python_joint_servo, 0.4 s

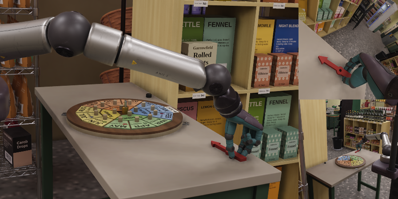R joints 54 79 53 43 -31 42 -38, 691 -368 15, 0 0 -100, 99 10 0, 18, tips 15 24 125, 24 58 125, 7 57 126, -10 40 66, -21 39 59. Torso joints 575. Base. Camera 14 -1238 437, 41 87 -26, 91 -41 5
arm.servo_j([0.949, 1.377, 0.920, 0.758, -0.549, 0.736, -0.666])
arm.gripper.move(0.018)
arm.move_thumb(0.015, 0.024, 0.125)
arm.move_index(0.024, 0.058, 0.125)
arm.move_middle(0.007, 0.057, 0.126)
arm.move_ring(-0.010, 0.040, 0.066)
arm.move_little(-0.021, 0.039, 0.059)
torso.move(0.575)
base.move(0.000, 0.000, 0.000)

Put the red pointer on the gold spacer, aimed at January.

arm.servo_j([0.982, 1.225, 0.877, 0.950, -0.578, 0.666, -0.453])
arm.gripper.move(0.001)
arm.move_thumb(0.016, 0.043, 0.121)
arm.move_index(0.022, 0.049, 0.123)
arm.move_middle(0.006, 0.053, 0.123)
arm.move_ring(-0.010, 0.040, 0.062)
arm.move_little(-0.021, 0.039, 0.056)
torso.move(0.576)
